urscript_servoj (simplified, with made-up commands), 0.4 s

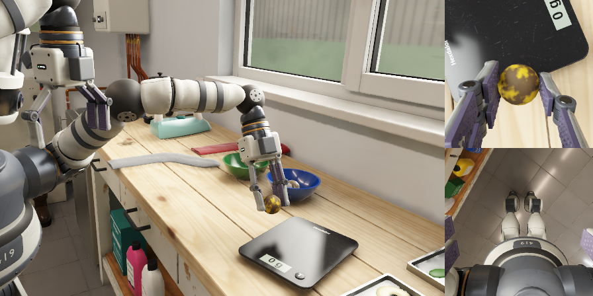R joints 170 1 86 62 -34 -112 72, 279 28 261, 0 0 -100, 0 -100 0, 120. L joints 152 -11 -55 70 71 -81 -89, 559 300 89, 37 -27 -89, -66 -75 -4, 40. Torso joints 390. Camera 750 -404 439, -38 87 -31, 91 41 3
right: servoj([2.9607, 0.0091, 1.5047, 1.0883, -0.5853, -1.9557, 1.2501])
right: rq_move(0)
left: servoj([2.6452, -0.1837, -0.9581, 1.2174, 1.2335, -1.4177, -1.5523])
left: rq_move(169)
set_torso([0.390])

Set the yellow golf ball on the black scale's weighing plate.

right: servoj([2.9605, 0.0091, 1.5047, 1.0875, -0.5845, -1.9564, 1.2504])
left: servoj([2.4521, -0.0913, -0.9379, 0.7992, 1.2445, -1.3376, -1.1787])
left: rq_move(190)
